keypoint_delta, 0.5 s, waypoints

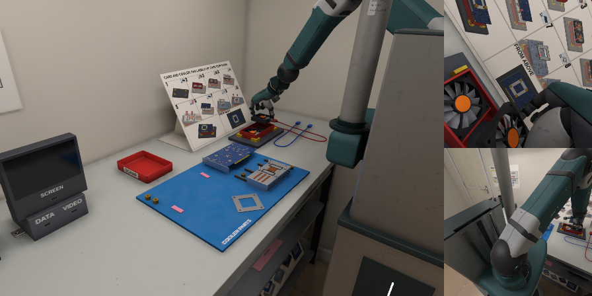R 173 398 1148, 18 95 25, -81 0 59, 44, tips 17 6 125, 15 86 125, 6 45 63. Base. Camera 478, 1 43 90, 100 -2 0

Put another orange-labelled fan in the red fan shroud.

R500518504487500508512500491t501512500i501488500m500500500 B500500500
